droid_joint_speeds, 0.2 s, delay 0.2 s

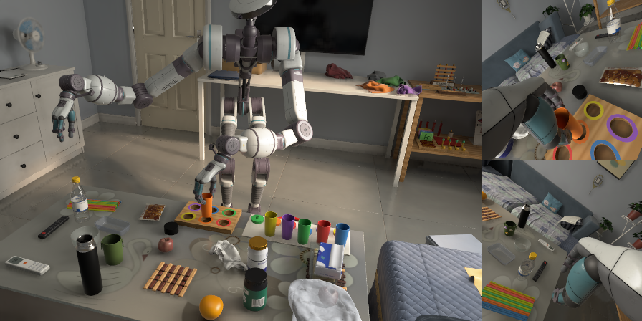R joints 19 51 47 89 60 -73 -16, 520 -852 354, 7 -1 -100, 96 -25 7, 27, tips 21 25 153, 22 90 154, 9 54 93. L joints 70 8 -60 85 25 -62 18, 710 -214 142, 0 0 -100, -73 68 -1, 45, tips 22 -23 153, 30 -89 155, 6 -87 154. Torso joints 347. Camera 2145 -167 967, -91 7 -41, 6 100 3

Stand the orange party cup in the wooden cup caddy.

[0.00, 0.00, 0.00, 0.00, 0.00, 0.00, 0.00, 0.78, 0.000, 0.000, 0.000, 0.000, 0.000, 0.000, 0.000, 0.000, 0.000, -0.01, -0.01, 0.00, -0.04, -0.01, 0.03, -0.01, 0.75, 0.000, 0.000, 0.000, 0.000, 0.000, 0.000, 0.000, 0.000, 0.000, 0.000]
